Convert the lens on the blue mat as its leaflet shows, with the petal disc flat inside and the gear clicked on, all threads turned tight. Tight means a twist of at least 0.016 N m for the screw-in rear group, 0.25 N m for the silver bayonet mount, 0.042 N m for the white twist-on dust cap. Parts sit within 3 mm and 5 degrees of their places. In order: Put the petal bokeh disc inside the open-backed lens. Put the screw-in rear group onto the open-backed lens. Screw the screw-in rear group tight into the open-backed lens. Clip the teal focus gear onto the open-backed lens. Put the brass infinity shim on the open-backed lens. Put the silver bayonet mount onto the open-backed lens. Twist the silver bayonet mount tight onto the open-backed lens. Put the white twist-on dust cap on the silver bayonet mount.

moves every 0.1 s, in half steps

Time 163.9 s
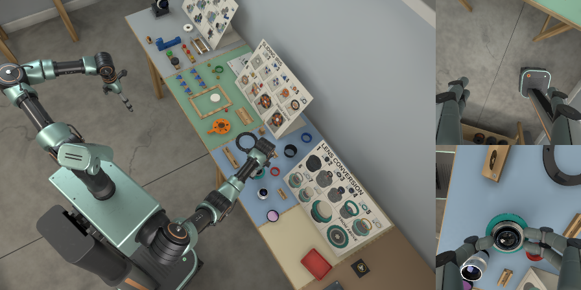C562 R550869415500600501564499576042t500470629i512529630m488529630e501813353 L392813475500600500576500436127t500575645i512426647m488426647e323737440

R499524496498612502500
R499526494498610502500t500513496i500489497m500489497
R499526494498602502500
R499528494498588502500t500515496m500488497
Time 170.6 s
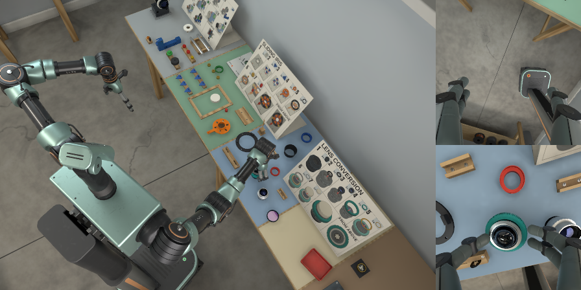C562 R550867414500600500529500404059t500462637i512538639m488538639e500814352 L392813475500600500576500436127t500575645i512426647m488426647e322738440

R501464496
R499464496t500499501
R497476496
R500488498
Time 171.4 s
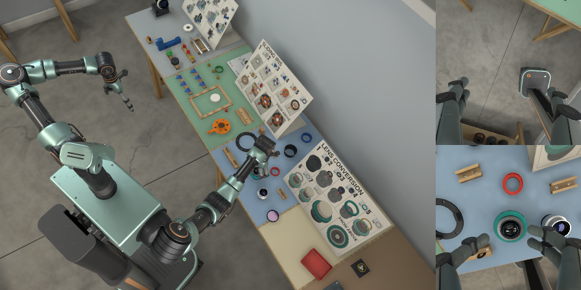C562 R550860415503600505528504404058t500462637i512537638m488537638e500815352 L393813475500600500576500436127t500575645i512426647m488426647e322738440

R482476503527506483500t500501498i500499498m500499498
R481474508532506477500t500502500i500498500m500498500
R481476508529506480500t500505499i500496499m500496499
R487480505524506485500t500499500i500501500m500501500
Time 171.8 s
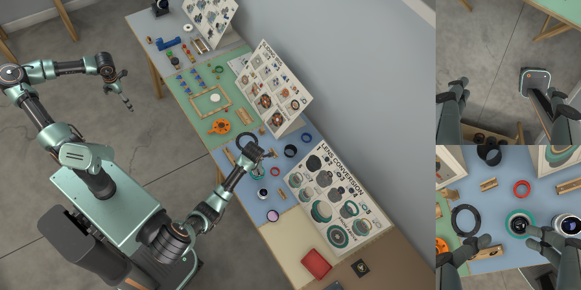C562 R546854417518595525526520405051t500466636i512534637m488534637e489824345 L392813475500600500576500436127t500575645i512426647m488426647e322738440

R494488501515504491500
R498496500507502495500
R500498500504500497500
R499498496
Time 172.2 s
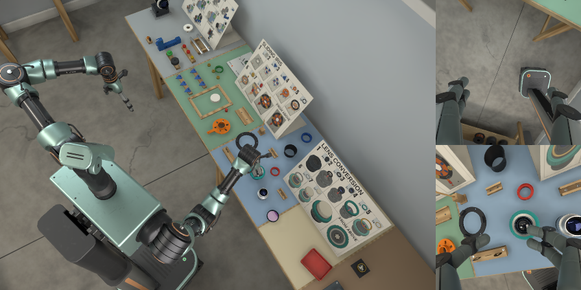C562 R546853418522593530525524406057t500463636i512536637m488536637e485827343 L392813475500600500576500436127t500575645i512426647m488426647e322737440

hold
hold
hold
B502504500
B505511499
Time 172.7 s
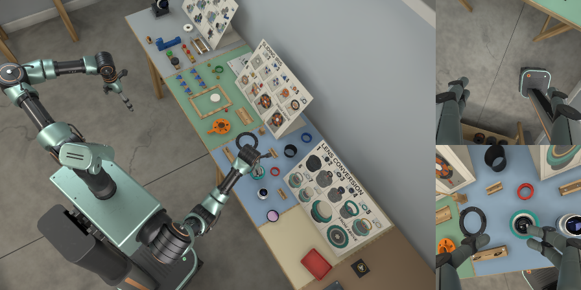C562 R545853419522593530525524406057t500462636i512537637m488537637e485827344 L392812476500600500576500436127t500575645i512426647m488426647e322738441

B509520498
B513527497
B516534496
B519540495
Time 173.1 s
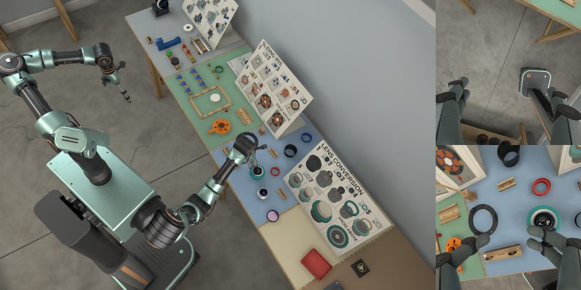C562 R540853431522593530524524406057t500462636i512537637m488537637e480827354 L387813489500600500576500435127t500575645i512426647m488426647e318737453

B521547495
B524552495
B526555494
B527559493
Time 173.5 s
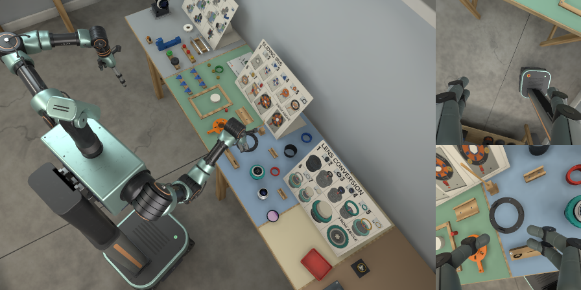C562 R531853451523593529523524406057t500462636i512537637m488537637e470827375 L379813513500600500575500433127t500575645i512426647m488426647e310737477

B528561493
B530564493
B530564493
B529564493
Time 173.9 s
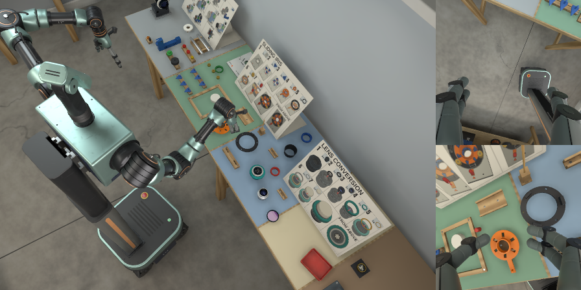C562 R521853477523593529521524405057t500462636i512537637m488537637e459827401 L371813541500600500573500432127t500575645i512426647m488426647e300738506

B528560493
R499498496 B527557494
B525553494
B522549495
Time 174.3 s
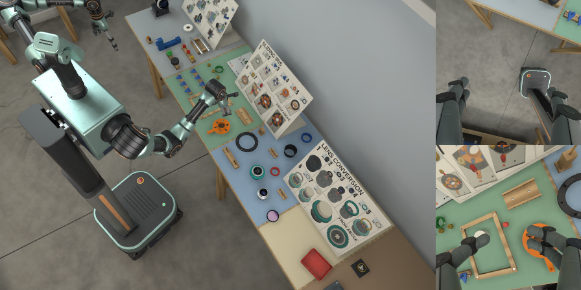C562 R512853500524593528519524405057t500462636i512537637m488537637e448827426 L363813567500600500572500430127t500575645i512426647m488426647e292737534

B520544495
B517537496
B515531497
B511524497
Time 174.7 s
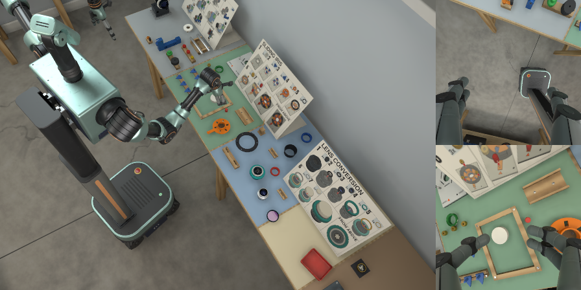C562 R507853514524593528518524405057t500462636i512537637m488537637e441827442 L358813584500600500571500430127t500575645i512426647m488426647e287737553

B507516498
B504508499
hold
hold
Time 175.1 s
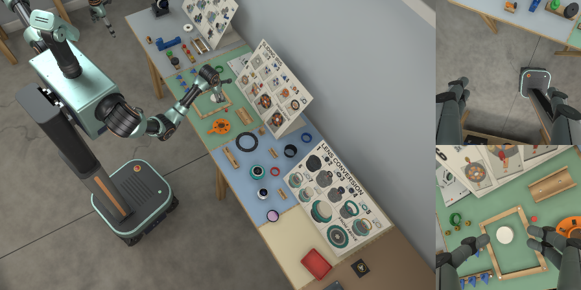C562 R506853517524593528517524405057t500462636i512537637m488537637e440827447 L358813586500600500571500429127t500575645i512426647m488426647e285737558

hold
hold
hold
R493508506495502505500
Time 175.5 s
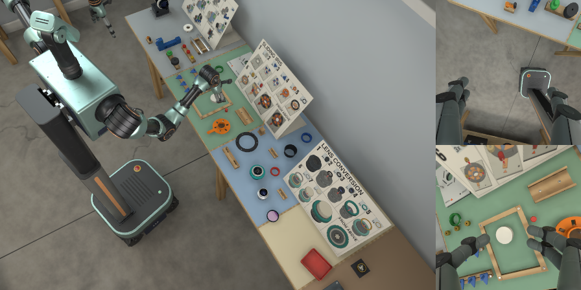C562 R506854517524593528517524404057t500462636i512537637m488537637e440827447 L358813586500600500571500429127t500575645i512426647m488426647e285738557

R489520512489506512500
R485534521483508519500
R481544528477510523500
R477546529475510524500
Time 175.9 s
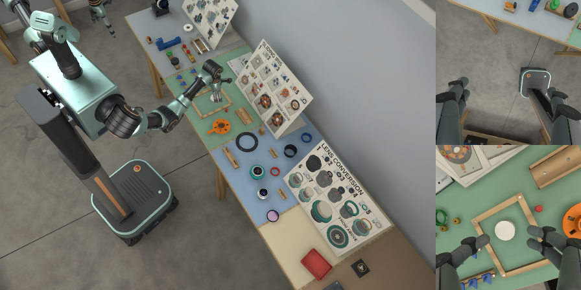C562 R502862522511599512508511401057t500462636i512537637m488537637e443821455 L358813586500600500571500429127t500575645i512426647m488426647e285738557

R477542527477510521500
R483534519483508515500
R488530510489506512500
R494522502
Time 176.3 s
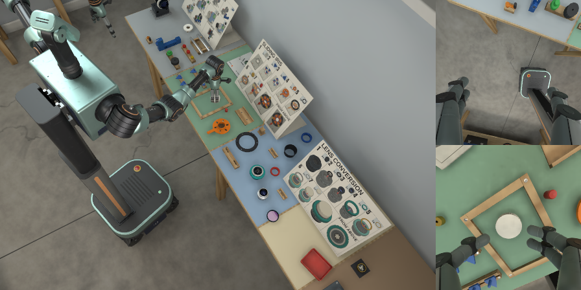C562 R498870526500600500502500400057t500462636i512537637m488537637e449812463 L358813587500600500571500429127t500575645i512426647m488426647e285738558

R499512498
R501506496500500500500
hold
hold
hold
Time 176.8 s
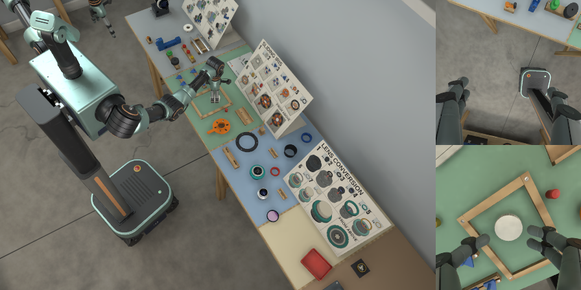C562 R498872526500600499502499400057t500462636i512537637m488537637e449811463 L358813586500600500571500429127t500575645i512426647m488426647e285738557

hold
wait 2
R503510497
R505524496502500499500
R505528496
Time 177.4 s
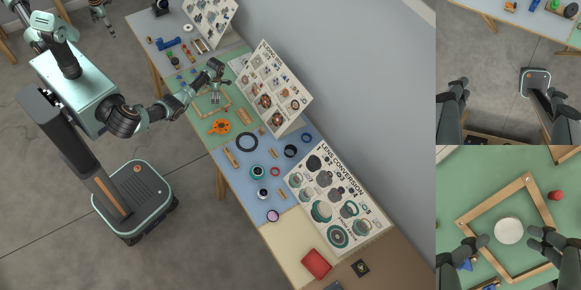C562 R499875526500600500502500400057t500462636i512537637m488537637e450811463 L358813586500600500571500429127t500575645i512426647m488426647e285738557

R501524498
R499516498
R499510496
R499504496
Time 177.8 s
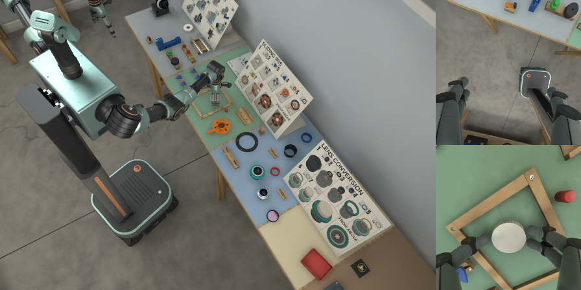C562 R499879526500600500502500400057t500462636i512537637m488537637e451810463 L358813586500600500571500429127t500575645i512426647m488426647e285738557

hold
hold
hold
Rt500504495i500495494m500495494
Rt500505494
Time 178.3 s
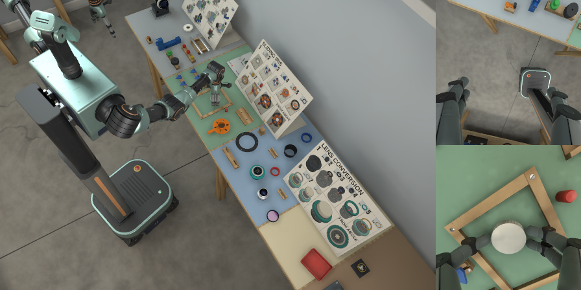C562 R499879526500600500502500400055t500464635i512535636m488535636e451810463 L358813586500600500571500429127t500575645i512426647m488426647e285738557

Ri500496495m500496495
Rt500501500i500501500m500501500
Rt500502504i500498501m500498501
Rt500506502i500494500m500494500
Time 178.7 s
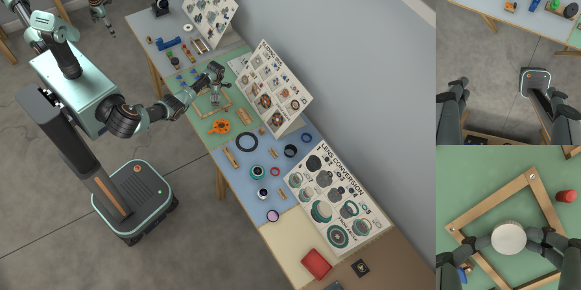C562 R499879526500600500502500400049t500466633i512532632m488533632e451810463 L358813586500600500571500429127t500575645i512426647m488426647e285738557

Rt500510499i500491498m500491498
hold
Rt500510495i500492496m500492496
hold
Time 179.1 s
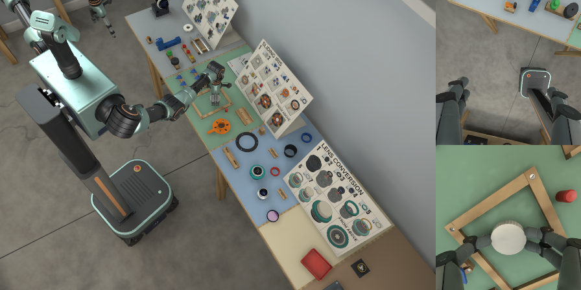C562 R499879526500600500502500400047t500467633i512530631m488531631e451810463 L358813586500600500571500429127t500575645i512426647m488426647e285738558

hold
hold
R501474496
R502448493502498499500
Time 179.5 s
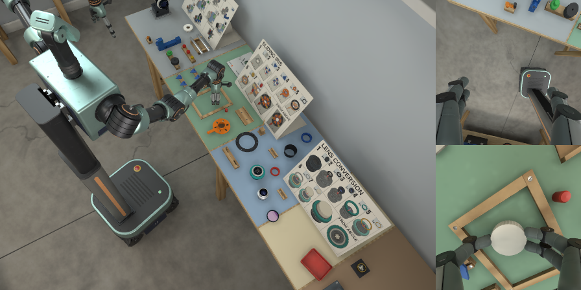C562 R500876526500600500502500400046t500467632i512531631m488531631e450811463 L358813586500600500571500429127t500575645i512426647m488426647e285738557

R507438479507492494500
R514438461509486489500
R520446445512480484500
R528454430517472479500
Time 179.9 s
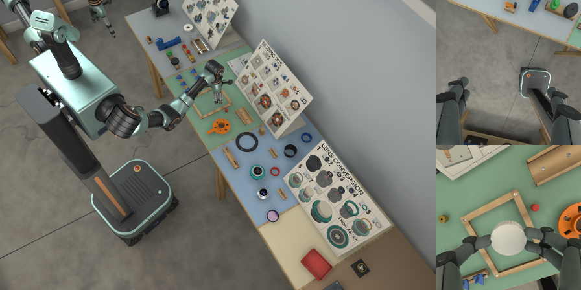C562 R503863517510599510515508401046t500467632i512531631m488531631e445819456 L358813586500600500571500429127t500575645i512426647m488426647e285738557

R535464417516468475500
R537468411511464472500
R540474406505462474500
R543482403498462478500
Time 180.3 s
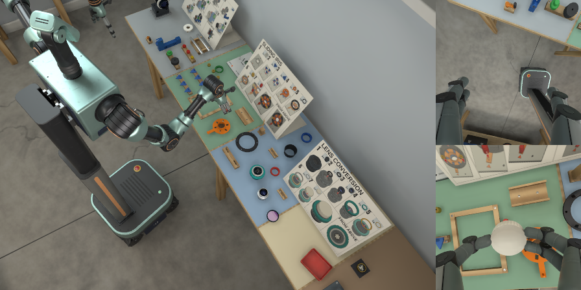C562 R512857498525594521543509410046t500467632i512531631m488531631e444830436 L358813586500600500571500429127t500575645i512426647m488426647e285738557

R543490403491464482500
R545494400485462485500
R546498400482462486500
R546500398480462487500
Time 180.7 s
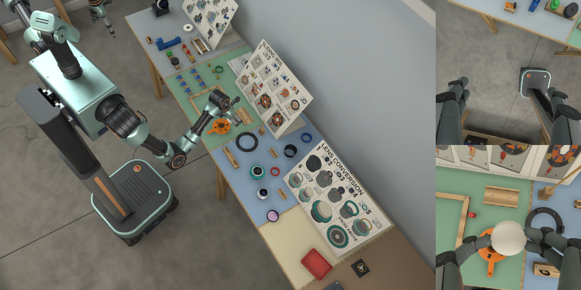C562 R522856476530594518568492427046t500467632i512531631m488531631e453830414 L358813586500600500571500429127t500575645i512426647m488426647e285738558

R544498398480462489500
R543498401481462491500
R545500400479462491500
R546500400477462492500
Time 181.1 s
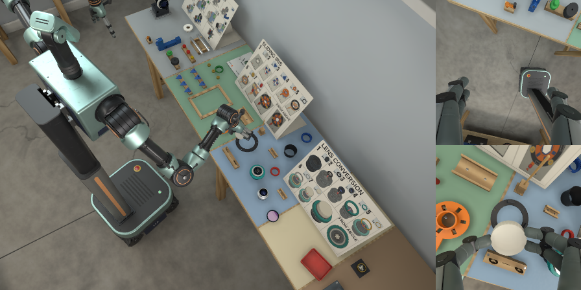C562 R532856455532594512584477452046t500467632i512531631m488531631e462821390 L358813586500600500571500429127t500575645i512426647m488426647e285738558

R545500402479462498500t500510496i500494498m500494498
R545504400480462504500
R542508405482462509500
R542512407482462518500
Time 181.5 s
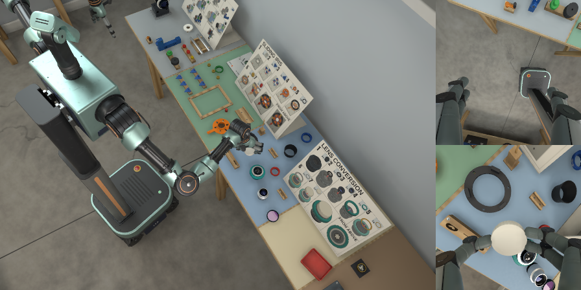C562 R541857433525597506595476482047t500468631i512531631m488531631e469806374 L358813586500600500571500429127t500575645i512426647m488426647e286737558

R541514416484466525500
R540514422487468529500
R532514435491470526500
R523512450493476521500
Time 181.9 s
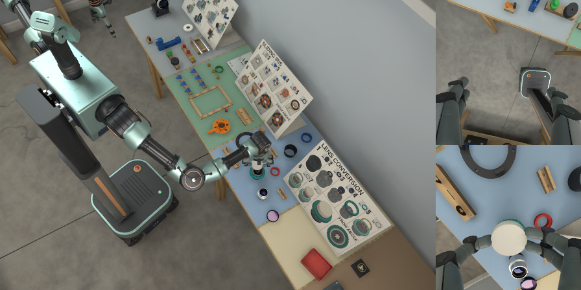C562 R549861418504600502600496506047t500468631i512531631m488531631e475802378 L358813586500600500571500429127t500575645i512426647m488426647e286737558

R513512465496484514500
R503512482497492505500
R498510494
hold
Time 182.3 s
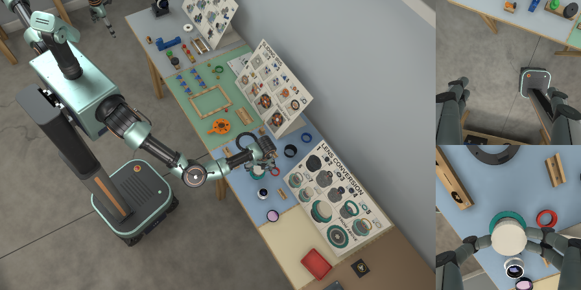C562 R550864414500600501599500512047t500468631i512531631m488531631e477803382 L358813586500600500571500429127t500575645i512426647m488426647e285738558

hold
hold
hold
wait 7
R496504499
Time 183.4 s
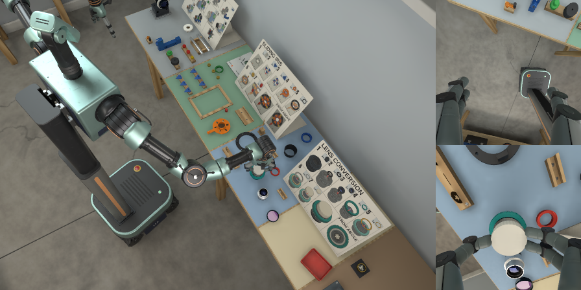C562 R550864414500600500599500512047t500468631i512531631m488531631e477803382 L358813586500600500571500429127t500575645i512426647m488426647e286737558

R496508499
R495508497
R497504497
R498502499
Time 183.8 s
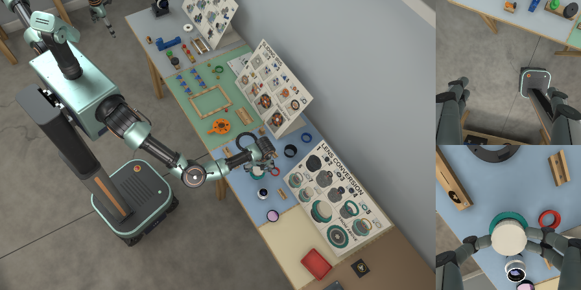C562 R550866414500600500599500512047t500468631i512531631m488531631e477804382 L358813586500600500571500429127t500575645i512426647m488426647e286737558

hold
hold
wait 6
R499502498t500513494i500491498m500491498
R499508498t500514494i500490498m500490498
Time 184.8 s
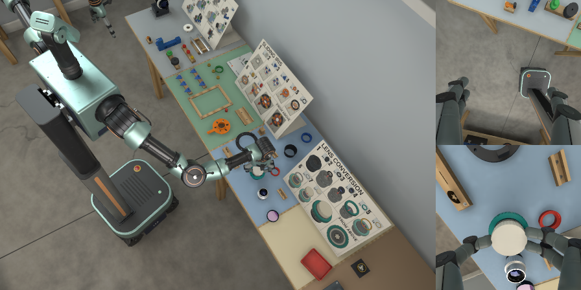C562 R550867414500600500599500512046t500468631i512532631m488532631e477804383 L358813586500600500571500429127t500575645i512426647m488426647e286737558

R498510499t500514492i500489497m500488497
R498510499500504500500i500488497
R498506499500526500500
R498506499501552502500
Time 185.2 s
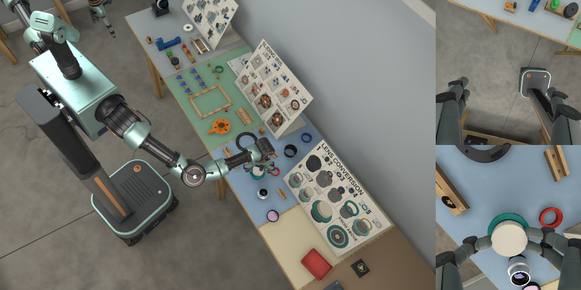C562 R550868414501600501600499498046t500468629i512531631m488531631e476804383 L358813586500600500571500429127t500575645i512426647m488426647e286737558

R498504499501572502500
R498504499499584502500
R498504499499590502500
R498504499501590502500
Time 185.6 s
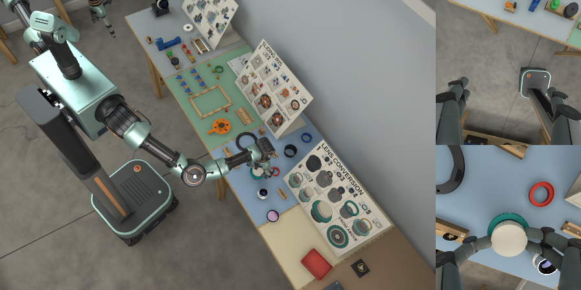C562 R550868414501600500580499440046t500468629i512531631m488531631e476805384 L358813586500600500571500429127t500575645i512426647m488426647e286737558

R498504499501588502500
R497504497501588502500
R497504497501580502500
R498504499502566501500
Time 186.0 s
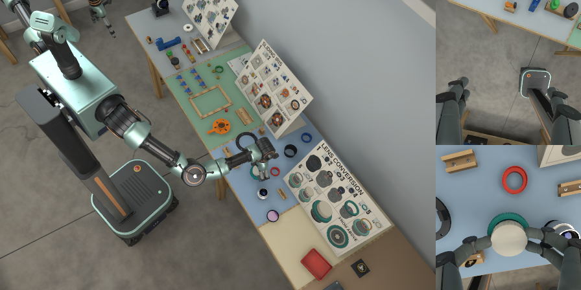C562 R550868414500600500531499405046t500468629i512531631m488531631e477805384 L358813586500600500571500429127t500575645i512426647m488426647e286737558

R496498499502538501500
R496492499
R498488499
R498488499
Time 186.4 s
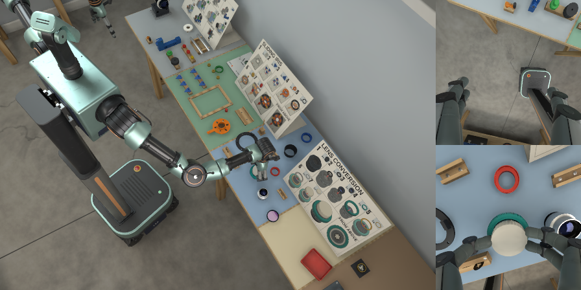C562 R550867414500600500521500402046t500468629i512531631m488532631e477804383 L358813586500600500571500429127t500575645i512426647m488426647e286737558

R498488499
R498492499
Rt500513495
hold
hold
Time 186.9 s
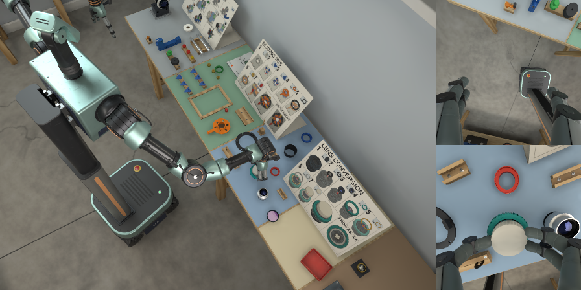C562 R550866414500600501521501402046t500468630i512531631m488531631e477804383 L358813586500600500571500429127t500575645i512426647m488426647e285738558

R498500499
R498502499
R498502499
R498500501
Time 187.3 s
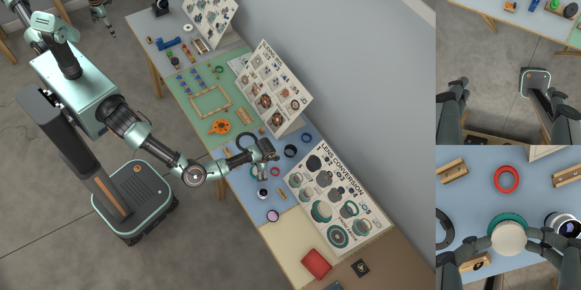C562 R550867414500600501521501402046t500468630i512531631m488531631e477804383 L358813586500600500571500429127t500575645i512426647m488426647e285738558

hold
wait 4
Rt500507498i500494499m500494499
Rt500499500i500499500m500499500
R498498499t500499500i500501502m500501502
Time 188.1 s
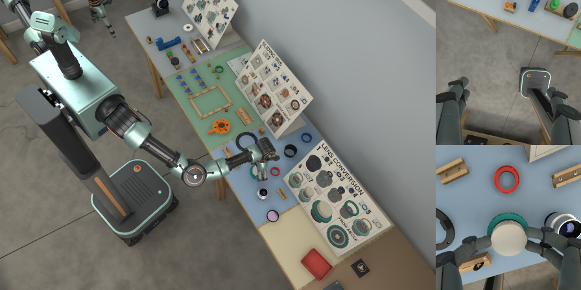C562 R550867414500600500521500402047t500467630i512532632m488532632e477804384 L358813586500600500571500429127t500575645i512426647m488426647e286737558

Rt500498499i500503504m500503504
Rt500497502i500503506m500503506
Rt500495506i500504508m500504508
Rt500493509i500504505m500504505
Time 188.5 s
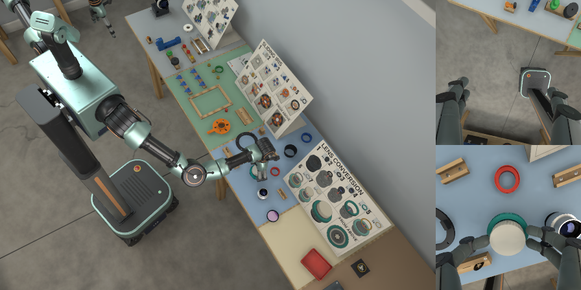C562 R550867414500600501521501402056t500463633i512536638m488536638e477804384 L358813586500600500571500429127t500575645i512426647m488426647e286737558

Rt500497506i500503502
Rt500500502m500501500
Rt500502500
R498486499499500498500
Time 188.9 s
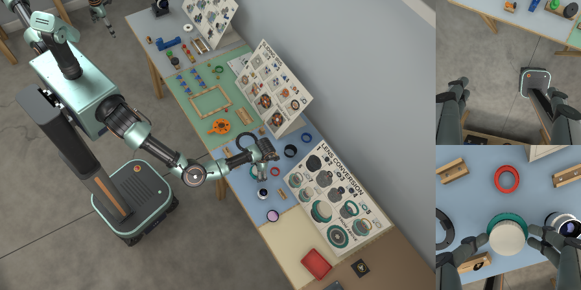C562 R550867414500600501521501402061t500460639i512539640m488538640e477804384 L358813586500600500571500429127t500575645i512426647m488426647e286737558

R498466499499500496500
R498448499500500492500
R497438497500502485500
R496442495501502481500
